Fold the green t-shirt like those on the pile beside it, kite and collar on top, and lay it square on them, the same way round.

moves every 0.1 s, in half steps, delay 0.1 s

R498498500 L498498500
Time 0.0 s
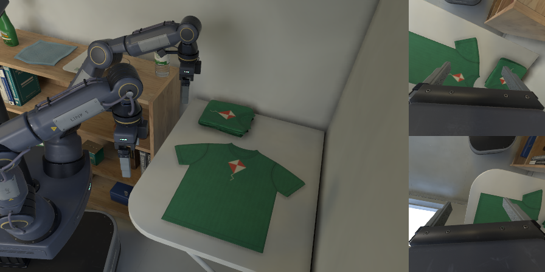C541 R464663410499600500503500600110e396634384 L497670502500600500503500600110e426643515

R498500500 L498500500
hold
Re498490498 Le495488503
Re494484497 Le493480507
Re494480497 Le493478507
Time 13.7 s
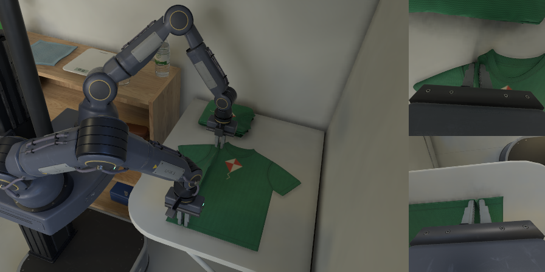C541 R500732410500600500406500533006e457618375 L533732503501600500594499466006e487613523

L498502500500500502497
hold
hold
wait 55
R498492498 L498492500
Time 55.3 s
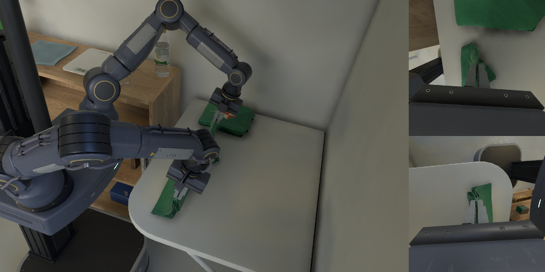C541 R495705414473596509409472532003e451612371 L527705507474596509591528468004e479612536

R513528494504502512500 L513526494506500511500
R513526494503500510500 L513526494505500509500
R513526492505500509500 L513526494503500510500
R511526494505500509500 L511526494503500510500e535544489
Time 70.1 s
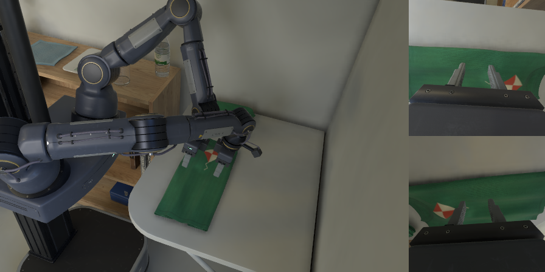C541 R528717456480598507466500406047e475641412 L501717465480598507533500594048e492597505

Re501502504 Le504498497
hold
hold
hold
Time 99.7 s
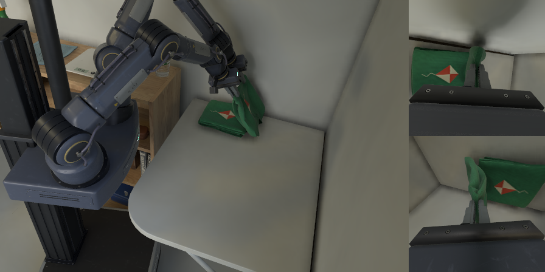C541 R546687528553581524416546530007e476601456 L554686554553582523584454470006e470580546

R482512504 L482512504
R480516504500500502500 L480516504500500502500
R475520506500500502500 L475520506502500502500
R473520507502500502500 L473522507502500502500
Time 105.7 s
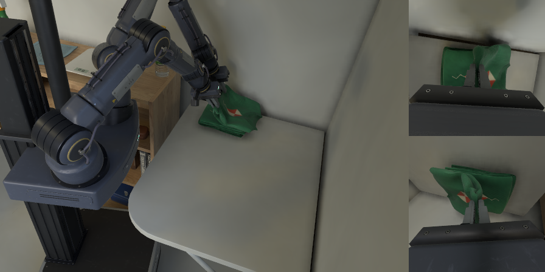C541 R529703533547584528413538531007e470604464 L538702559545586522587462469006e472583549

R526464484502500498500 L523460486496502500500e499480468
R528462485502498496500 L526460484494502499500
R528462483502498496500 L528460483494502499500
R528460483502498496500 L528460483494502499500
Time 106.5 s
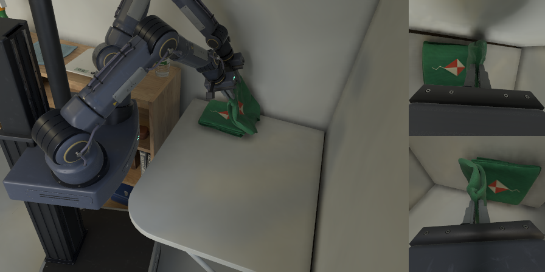C541 R542687527550581531414541531007e476598453 L550685553546588513586459470006e466579548

R536464479502498496500 L534462479494504499500
R534466481 L534464479494502499500
R534468479502500496500 L534466479494502499500
R536470479504500496500 L534468481496502500500
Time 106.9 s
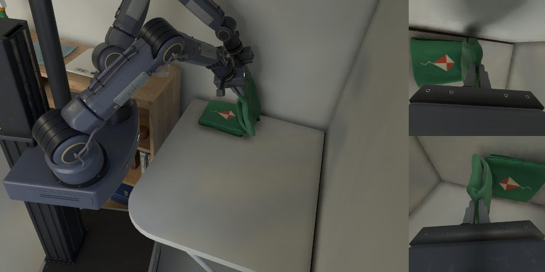C541 R550680523551579533414542530007e480597446 L558677549547588508585458470006e466580550

R534472481 L534470483496502500500
R534476481502498498500 L534472481496502500500
R534480483 L532478483496502500500
R532484483500500498500 L530480485496502498500
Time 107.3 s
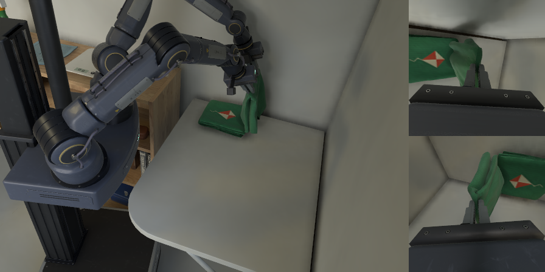C541 R559674519552578536415543530007e484597441 L566671545546589504585457470006e470582550

R530484485500500496500 L530484485496502498500
R528488485 L527486487
R525490486 L525490488498502500500
R523492488500500498500 L523490488
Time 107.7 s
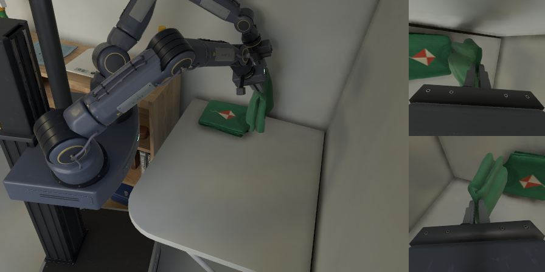C541 R566671516553577536416544530007e487599438 L573668542547588501584455470006e474585550

R519492490 L519492490498500498500
R515494491500500498500 L515492491498500498500
R509496495 L509494495
hold
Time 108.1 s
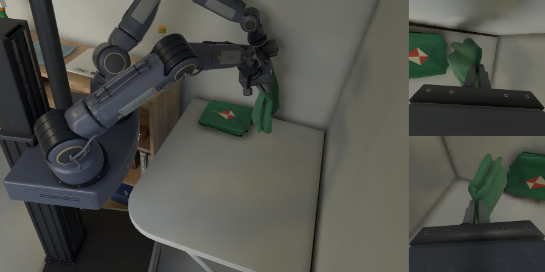C541 R571670514554576536416545530007e489602437 L578666540547588499584455470006e477587550

hold
hold
hold
hold
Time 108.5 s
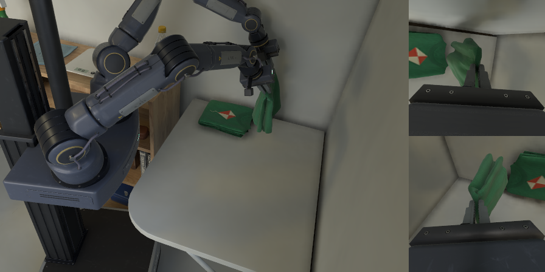C541 R571670514554576536416545530007e489602437 L579666540547588499584454470006e477587550

hold
hold
hold
hold
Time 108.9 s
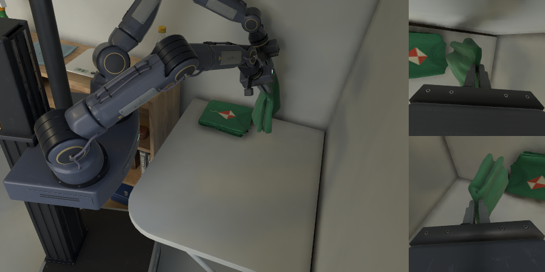C541 R571670514554576536416545530007e489602437 L579666540548588499584454470006e477587550

hold
R496504498 L496506498
R496512498 L496514498
R496518500 L496518500
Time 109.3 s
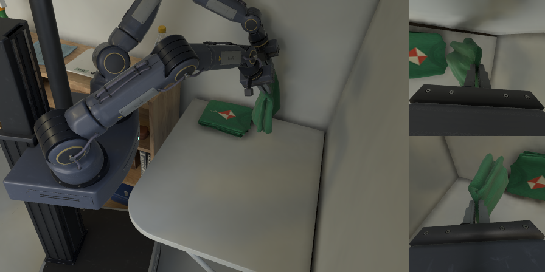C541 R571671514554576536416545530007e489602437 L579667540548588499584454470006e477587550

R494518499 L494518501
R490518501 L492518501
R490516501 L490516501
R488514501 L486512503
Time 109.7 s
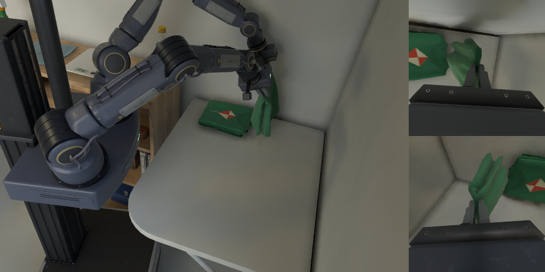C541 R570675514554576536416545530007e489603438 L578672540547588499584455470006e478588550

R482512502 L482510504
R475508506 L477506506
R469506509 L471504507
R467504509 L467506509
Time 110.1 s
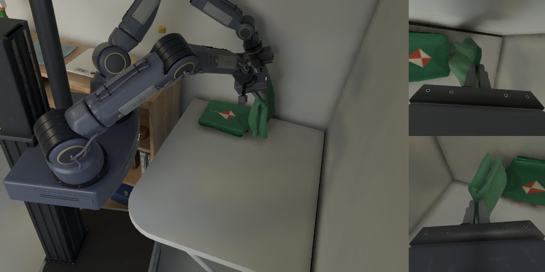C541 R567678515554576536416545530007e488602439 L574674541548588499584454470006e476588551

R465506509 L465508509
R465508511 L463508510
R463508510 L463508510
R463508510 L465508511
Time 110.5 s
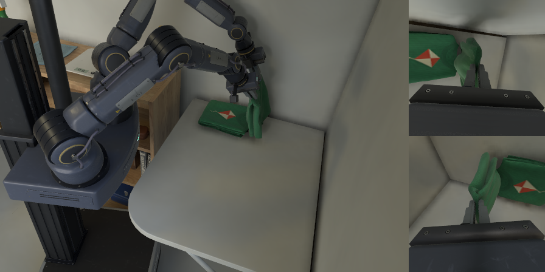C541 R560680518554576536416545530007e484599443 L567677544548588499584454470006e472585552

R463510510 L465510511
R465514511 L465512511
R465516511 L465516511500500502500
R467518511502500502500 L467518511
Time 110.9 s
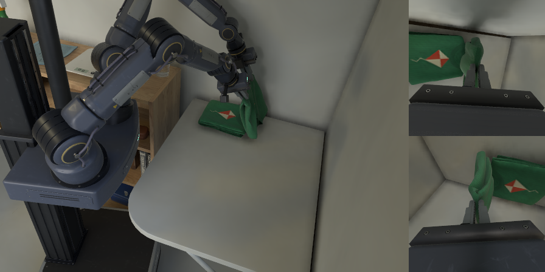C541 R552683520554576536416545530007e479596447 L560679547548588499584454470006e467583553

R467522511 L467520511502500502500
R467524509502500502500 L467522509
R467522509 L467522511500500502500
R467524511500500502500 L467524511500500502500
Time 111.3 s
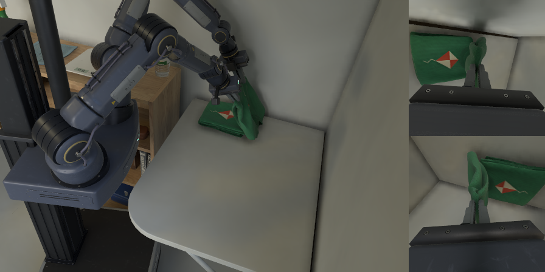C541 R545688523553576537416544531007e475596452 L553684549546589500584456470006e465582554

R469526511 L469524509500500502500
R471526509500500502500 L471526507500500502500
R469524509500500502500 L471528507
R471526507 L473528509502500502500
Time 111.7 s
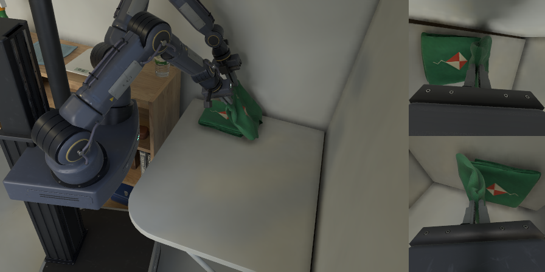C541 R539694526552577537415543530007e471597458 L546690552545589499585457470006e464583556

R473526507498500502500 L473526509
R475526510498502504500 L475526508
R475526508 L475526508502500502500
R477524508 L479524508
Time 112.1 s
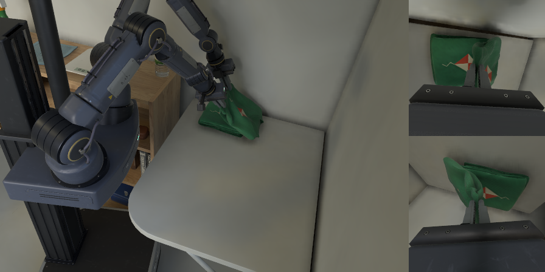C541 R533700528551579535414541531007e467599463 L541697554544590500586458470006e464584557

R477524508498500502500 L479524508502500500500
R477522508e501516510 L479524508
R479520508498502502500e499514510 L481522506504498500500
R481518506498502502500e495514514 L481520506
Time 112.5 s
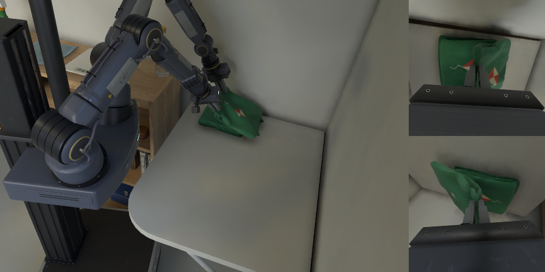C541 R529706530550580534414541530007e465602467 L537703556543590501586459469006e466585557

R481516506498502502500e495514514 L481518506
R481516506e495514514 L483518506502498500500
R483516506498500502500e497512512 L485516507504498500500
R487514505e497512510 L487514505504500500500
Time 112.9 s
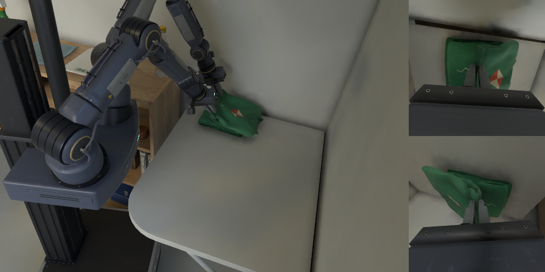C541 R526709532549581532414540531007e463605470 L533707558543590503586460470006e470585554

R487512505500500502500e497512510 L487514505504500500500
R487510505500502502500e497510508 L487512505
R490508503 L490508503502498500500
R492504501 L492504501
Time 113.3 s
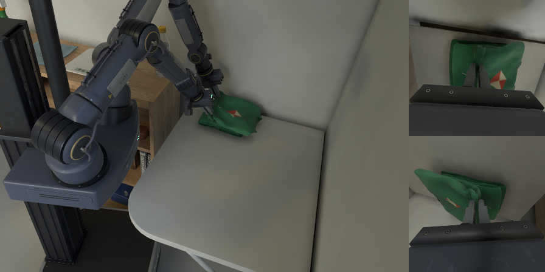C541 R523713533548582531413539531007e462607472 L531711560543590505587461469006e474586551

R496500500500500500500 L496500498
hold
hold
hold
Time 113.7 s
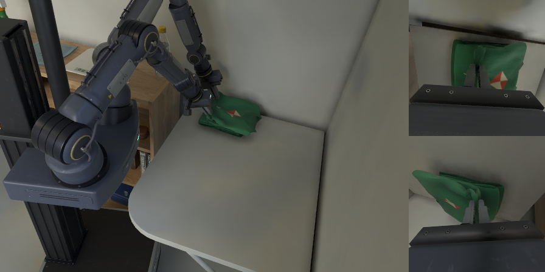C541 R522714534548582530413539531007e462608473 L530711560543590506587461469006e476586550

R496500502498500500500 L496500500502500498500
R492500503 L494502503502500496500
R492502503498502498500 L494504503500500496500
R489504505496502496500 L491506505500498496500
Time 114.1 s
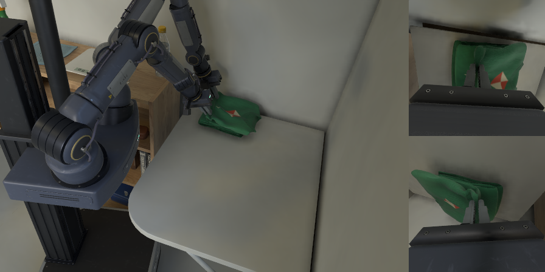C541 R522714534548583530413539531007e462608473 L530712560544590507586460469006e477586548

R487506507494502495500 L487508505503498494500
R489504505494502497500 L489506505503500494500
R489506505494502497500 L489508507503498494500
R487508509496502496500 L487510509503498494500
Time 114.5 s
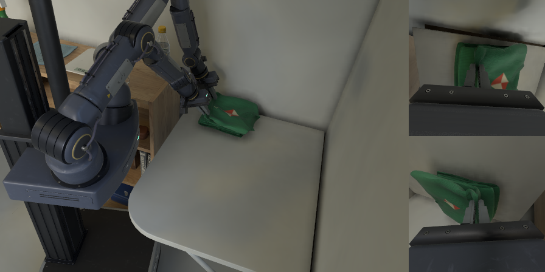C541 R520716536551582526415543530007e458610476 L528714562547588508585457469006e480587546

R487506509496502496500 L487510507503498494500
R487504507494502495500 L489506507503498492500
R489506505 L491506505503498494500
R489506505496500498500 L489506505502498496500
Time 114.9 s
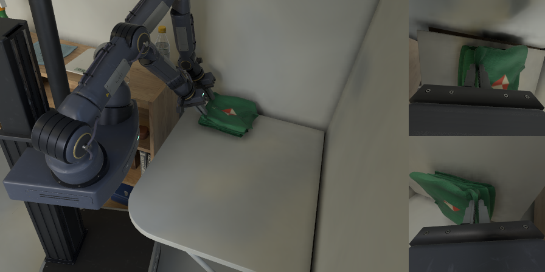C541 R517718538554582521417547530007e455613480 L526716564551585511583453470006e483589545

R492504503 L491504505500498496500
R492504503498502498500 L494504503500500496500
hold
R496500500500500500500
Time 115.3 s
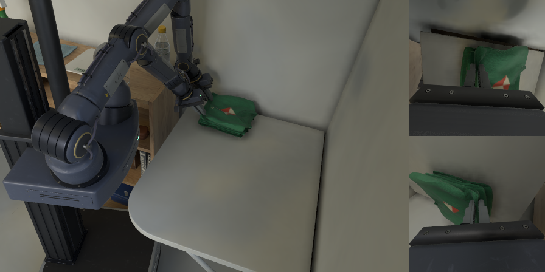C541 R516719539555581519418549530007e453615481 L524718565554584511582451471006e485591546

R498498500
hold
R498498498500500500509 L498498500500500500509
hold
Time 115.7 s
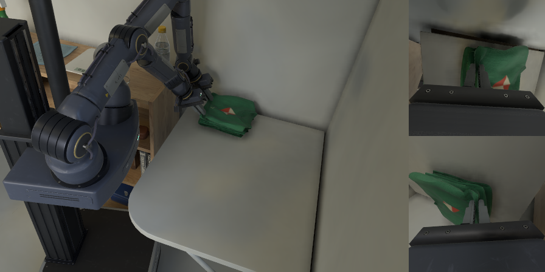C541 R516719539555581519418549529007e453615481 L524718565554584511582451471006e485592546

hold
hold
R498500500500500500508 L498498498500500500508
L496498498
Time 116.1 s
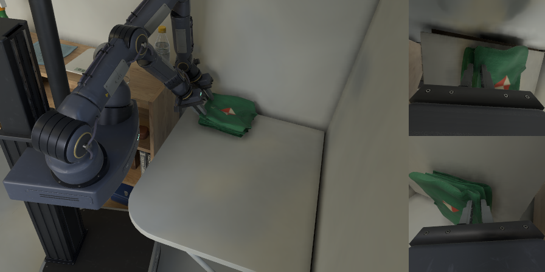C541 R516719539555581519418549529023e453615481 L524718565554584511582451471022e485592546

R496498500
R494496499 L494496499
R492494499500500500504 L492494499500500500505
R488488499 L486490501
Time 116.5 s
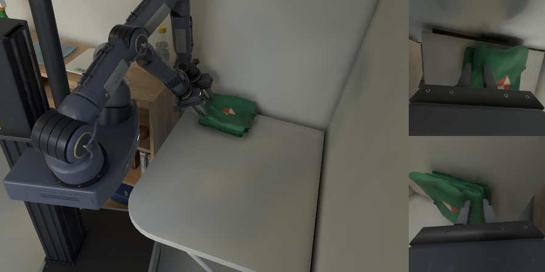C541 R515719539555581519418549529028e453615482 L524718565554584511582451471028e485591546

R480482500502500500504 L480482500502500500504
R476472498502500502500 L476470496
R477460494502500504504 L477460492502500504503
R481448488503500506500 L481448488503500508500
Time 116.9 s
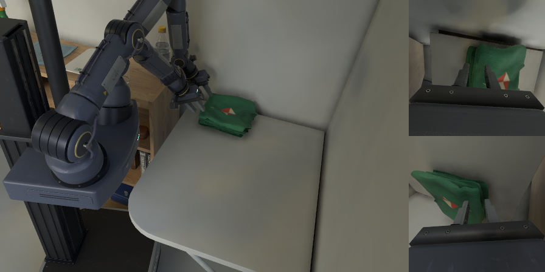C541 R511714539554582520417547530036e451611481 L520713565553584512583452470036e481588546

R486442481503500510500 L486442483503500510500
R491456467501500510500 L492454475501500508500
R496472455499502506503 L499470470499500506504
R497480447499502506500 L499478468499500506500
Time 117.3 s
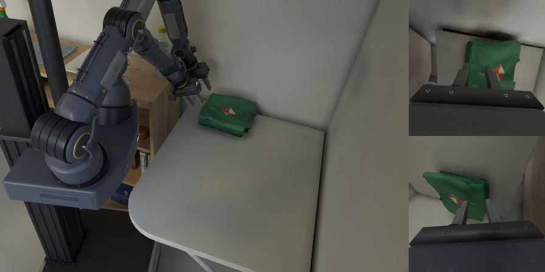C541 R509704534548585521414541530039e453600473 L517703561547587513585458470040e470577541

R498478440499502506500 L498476464499502508500
R497478431499502508500 L498474458499502508500
R497478425499502508505 L498474454497502508504
R498476417499502508500 L501474448497502508500
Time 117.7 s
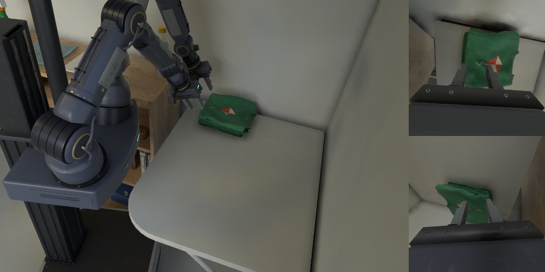C541 R508699520544587520413537532044e454591465 L517698553542590512587463469044e465573536

R497476411499502508500 L499472446497502510503
R497478409499502510500 L499472444497502510500
R497480407497502510505 L499474446499502510503
R497480403497502510500 L500474442499502510500
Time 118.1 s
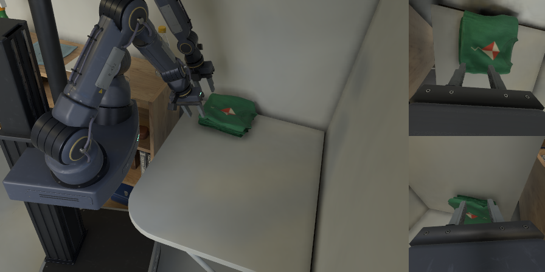C541 R508695501538590519411531533049e458582451 L518692542536593509589468468050e459569531

R495480403499502510503 L500476440497502510503
R495482405499502510500 L498478441497502510500
R497484407497502510500 L498478441497502510500
R497486409497502510500 L499480444497502510500
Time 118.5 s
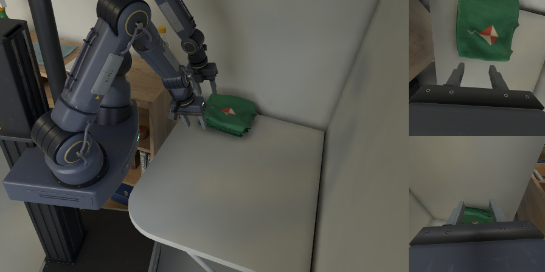C541 R508691480532593518409525534052e461575433 L518687529529595508591475468052e456567528

R497488409499502510505 L499482446497502510504
R496490415499502510500 L499486450497502510500
R498492421499502508500 L499488452497502508500
R497494431497502508500 L500490456497502506500
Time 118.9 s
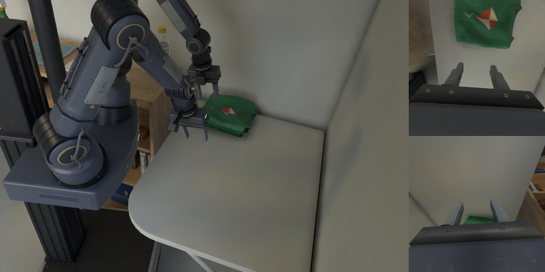C541 R507688461525595516408518535057e463572414 L518684518522597505592481467056e456567526

R496496437497502508503 L500492462499502506503
R497498445499502506500 L499496466499502506500
R499500452500502504500 L497498472497500506500
R497500474 L498498484
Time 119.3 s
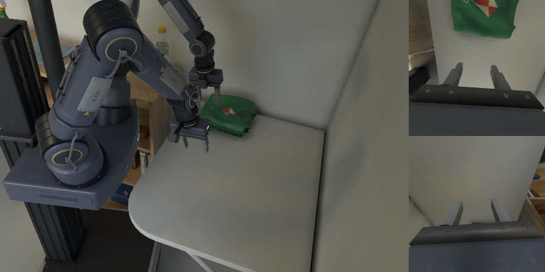C541 R507688448521597515408514536060e462572401 L518683509517598504593485466059e458567523

hold
R498498500
hold
hold
L498498500
